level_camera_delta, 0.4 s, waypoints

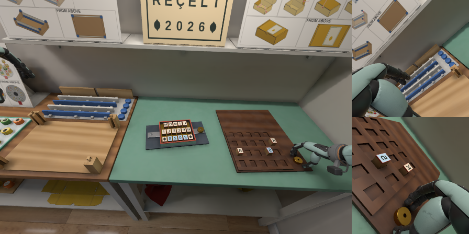R 489 484 274, 0 100 -1, -14 1 99, 38, tips 13 14 104, 20 64 105, 5 65 105. L -353 180 274, -1 100 0, 13 0 -99, 81, tips 13 10 103, 18 -89 104, 3 -90 105. Base. Camera 508, 2 70 71, 100 -3 0

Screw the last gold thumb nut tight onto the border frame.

R499503499500500500501t500500500m499499500 L500500500 B500500500
